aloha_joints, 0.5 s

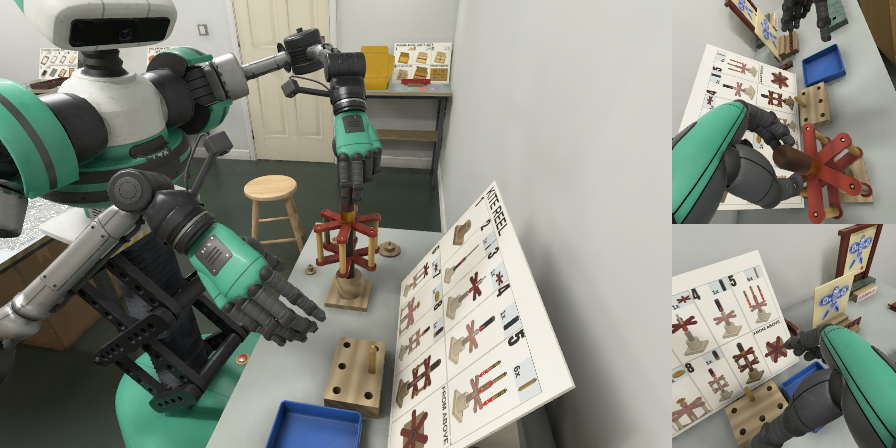R joints 28 43 -14 133 -154 85 -89, 525 -192 224, 42 51 -75, 77 -64 -1, 96, tips 15 -12 123, 21 106 124, 4 106 125, -13 107 122, -28 104 102. L joints 118 46 -101 104 105 -54 -3, 510 56 252, -1 1 -100, -51 86 2, 31, tips 15 -24 125, 24 -70 126, 6 -69 126, -10 -40 66, -22 -39 60. Torso joints 220. Base. Camera 722 -513 549, -33 79 -52, 93 37 -3
[2.053, 0.799, -1.758, 1.815, 1.835, -0.936, -0.055, 0.32, 0.015, -0.024, 0.125, 0.024, -0.070, 0.126, 0.006, -0.069, 0.126, -0.010, -0.040, 0.066, -0.022, -0.039, 0.060, 0.489, 0.750, -0.236, 2.321, -2.687, 1.487, -1.553, 1.00, 0.015, -0.012, 0.123, 0.021, 0.106, 0.124, 0.004, 0.106, 0.125, -0.013, 0.107, 0.122, -0.028, 0.104, 0.102, 0.220, 0.000, 0.000, 0.000]

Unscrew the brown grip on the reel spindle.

[1.804, 0.571, -1.477, 1.354, 2.194, -1.458, -1.146, 0.08, 0.015, -0.030, 0.125, 0.024, -0.063, 0.126, 0.006, -0.063, 0.126, -0.010, -0.040, 0.066, -0.021, -0.039, 0.059, 0.490, 0.750, -0.236, 2.323, -2.687, 1.489, -1.553, 1.00, 0.015, -0.012, 0.123, 0.021, 0.106, 0.124, 0.004, 0.106, 0.125, -0.013, 0.107, 0.122, -0.028, 0.104, 0.102, 0.220, 0.000, 0.000, 0.000]
